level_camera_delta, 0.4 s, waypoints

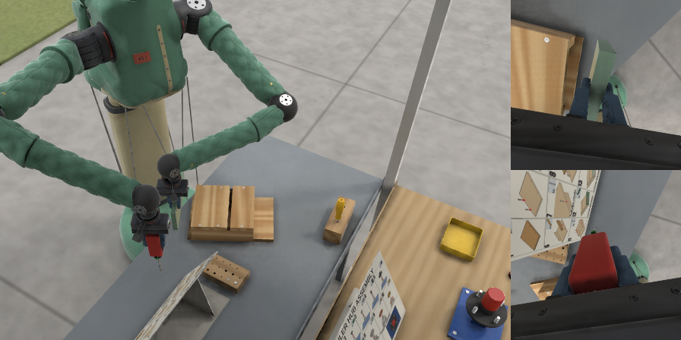R -299 1313 973, 1 100 0, -100 1 2, 42. L -278 1448 1249, 0 100 0, -100 0 2, 18. Base. Camera 1612, 1 71 71, 100 -2 0

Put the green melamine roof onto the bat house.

R502498501500500500490 L515534501500500500482 B500500500
